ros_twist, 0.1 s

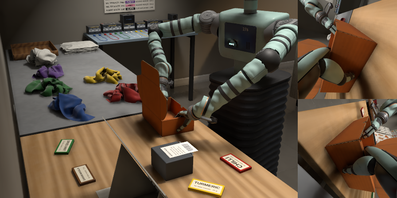R 459 -185 28, 40 -13 -91, 33 95 1, 5, tips 11 44 103, 17 62 105, 3 62 105. L 546 50 25, 36 -29 -89, 28 94 -19, 5, tips 11 -32 103, 17 -50 103, 3 -50 105. Base. Camera 1447 1009 686, -57 -74 -37, -79 62 -2

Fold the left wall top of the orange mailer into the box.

right_twist: {linear: {x: -0.007, y: 0.000, z: 0.000}, angular: {x: 0.00, y: -0.01, z: -0.08}}
right_gripper: {position: 0.000}
right_thumb: {thumb_x: 0.000, thumb_y: 0.000, thumb_z: 0.000}
right_index: {index_x: 0.000, index_y: 0.000, index_z: 0.000}
right_middle: {middle_x: 0.000, middle_y: 0.000, middle_z: 0.000}
left_twist: {linear: {x: 0.000, y: 0.000, z: 0.000}, angular: {x: 0.00, y: 0.00, z: 0.00}}
left_gripper: {position: 0.000}
left_thumb: {thumb_x: 0.000, thumb_y: 0.000, thumb_z: 0.000}
left_index: {index_x: 0.000, index_y: 0.000, index_z: 0.000}
left_middle: {middle_x: 0.000, middle_y: 0.000, middle_z: 0.000}
cmd_vel: {linear: {x: 0.000, y: 0.000}, angular: {z: 0.00}}
